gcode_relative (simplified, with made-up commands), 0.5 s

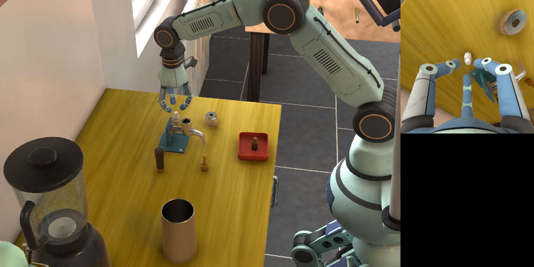R 555 -83 970, -1 0 -100, -49 87 1, 31, tips 0 -23 146, 20 11 146, -21 12 146. Base. Camera 170 1170 1906, 18 -76 -63, -97 -22 -1

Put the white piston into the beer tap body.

G91 G1 X-0.9 Y0.4 Z-15.0 A0.0 B0.0 C0.0 S23.0
M100 (thumb) 0.0 4.1 0.0
M100 (index) -5.0 -2.4 0.0
M100 (middle) 3.1 -2.1 0.1
